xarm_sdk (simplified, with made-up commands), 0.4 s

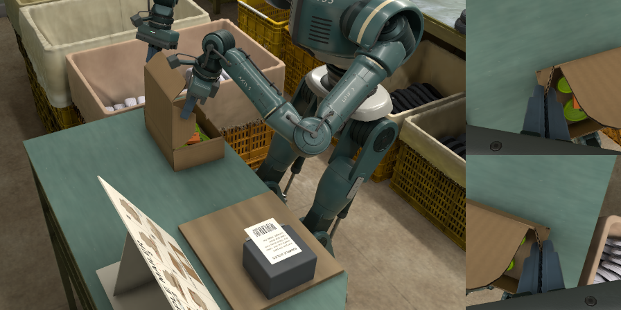R 482 -226 190, 35 16 -92, 48 -88 3, 1. L 491 14 188, 35 -19 -92, -53 -85 -2, 1. Base. Camera 972 1055 966, -40 -67 -62, -87 50 2
right.set_servo_cartesian([482.1, -226.3, 189.6, 177.9, -22.4, 29.5])
right.set_gripper_position(11)
left.set_servo_cartesian([490.9, 13.9, 187.9, -178.5, -23.3, -32.5])
left.set_gripper_position(11)
base.move(0.0, 0.0, 0.0)

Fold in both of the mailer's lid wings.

right.set_servo_cartesian([474.1, -217.2, 185.7, 177.9, -25.8, 11.7])
right.set_gripper_position(0)
left.set_servo_cartesian([480.8, 5.0, 185.6, -179.4, -25.8, -14.5])
left.set_gripper_position(0)
base.move(0.2, 0.0, 0.0)
